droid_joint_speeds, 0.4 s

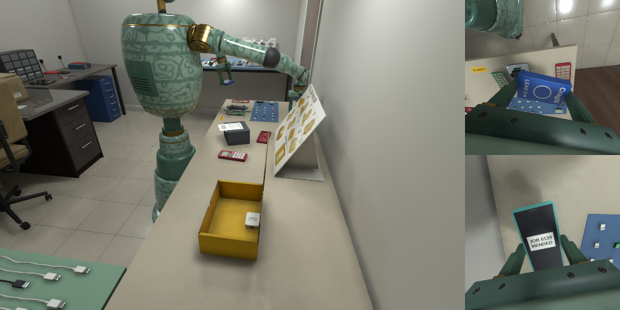R joints 56 70 -74 59 112 -78 -26, 406 -611 905, 0 0 -100, -59 81 0, 68. L joints 77 2 -85 74 104 -89 7, 459 -98 1006, 0 -26 -96, 100 0 0, 89. Torso joints 425. Base. Camera -956 -985 1416, 74 44 -51, 51 -86 -1

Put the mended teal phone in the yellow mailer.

[-0.01, 0.21, -0.01, 0.67, -0.14, -0.02, 0.19, 0.47, -0.01, 0.05, -0.02, 0.12, -0.02, 0.00, 0.05, 0.24, 0.000, 0.000, 0.000, 0.000]
